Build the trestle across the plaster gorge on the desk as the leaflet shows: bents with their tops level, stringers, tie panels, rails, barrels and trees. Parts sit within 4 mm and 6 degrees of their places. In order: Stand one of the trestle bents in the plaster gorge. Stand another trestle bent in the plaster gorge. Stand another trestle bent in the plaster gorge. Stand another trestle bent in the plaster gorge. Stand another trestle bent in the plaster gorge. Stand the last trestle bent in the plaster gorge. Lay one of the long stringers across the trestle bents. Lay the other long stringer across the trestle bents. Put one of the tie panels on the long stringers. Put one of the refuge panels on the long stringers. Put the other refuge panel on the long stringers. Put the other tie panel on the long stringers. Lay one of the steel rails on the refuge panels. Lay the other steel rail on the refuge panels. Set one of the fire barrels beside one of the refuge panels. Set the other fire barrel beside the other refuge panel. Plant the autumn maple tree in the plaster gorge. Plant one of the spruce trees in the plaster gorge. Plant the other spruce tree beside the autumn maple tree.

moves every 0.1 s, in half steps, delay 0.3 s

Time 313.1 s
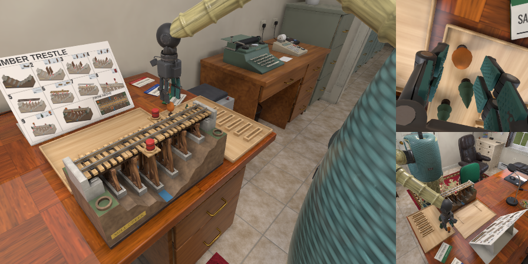C535 R476607460500600500570500572045e574489435

R499534498
R500524500
R500516500e524510514
R499510498e526506513
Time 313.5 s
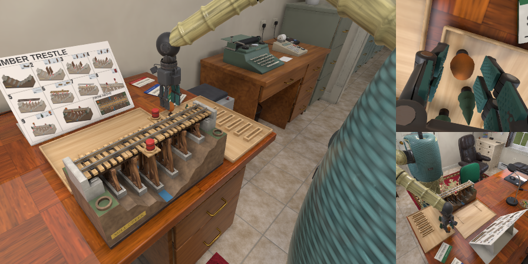C535 R475615460500600500570500572046e571493436

Re524498509
hold
hold
R499502498500500500481
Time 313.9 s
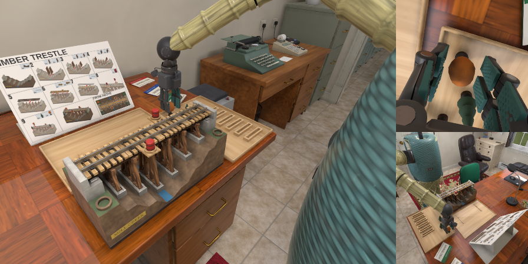C535 R476617460500600500570500572046e571495436

hold
hold
hold
hold
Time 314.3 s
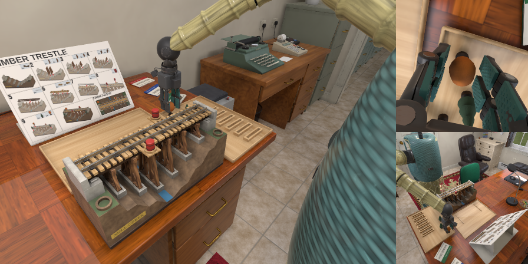C535 R476617460500600500570500572031e571495437

R498502501500500500494
hold
R499502498
hold
hold
